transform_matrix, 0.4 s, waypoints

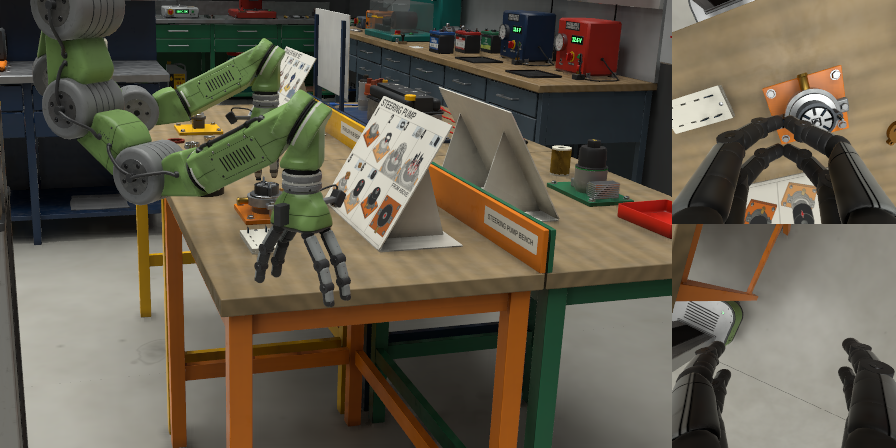R 385 -507 106, 1 0 -100, 52 -86 1, 126, tips 18 -74 147, 18 74 147, -18 74 147, -18 -74 147. L 490 203 118, 1 -1 -100, 31 95 -1, 0, tips 18 6 147, 18 -8 147, -18 -7 146, -18 5 146. Base. Camera 35 -1794 589, 29 92 -28, 96 -29 2
right matrix: 0.856 0.516 0.010 0.385 0.516 -0.857 -0.001 -0.507 0.008 0.006 -1.000 0.106; gripper: 0.126; thumb: 0.018 -0.074 0.147; index: 0.018 0.074 0.147; middle: -0.018 0.074 0.147; ring: -0.018 -0.074 0.147
left matrix: -0.950 0.312 0.007 0.490 0.312 0.950 -0.009 0.203 -0.009 -0.007 -1.000 0.118; gripper: 0.000; thumb: 0.018 0.006 0.147; index: 0.018 -0.008 0.147; middle: -0.018 -0.007 0.146; ring: -0.018 0.005 0.146
base: 0.000 0.000 0.000

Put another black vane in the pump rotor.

right matrix: 0.857 0.516 0.010 0.385 0.516 -0.857 -0.002 -0.507 0.008 0.007 -1.000 0.106
left matrix: -0.999 0.034 0.009 0.505 0.034 0.999 -0.003 0.251 -0.009 -0.003 -1.000 0.105; thumb: 0.018 -0.001 0.143; index: 0.018 0.001 0.143; middle: -0.018 0.000 0.143; ring: -0.018 -0.002 0.142
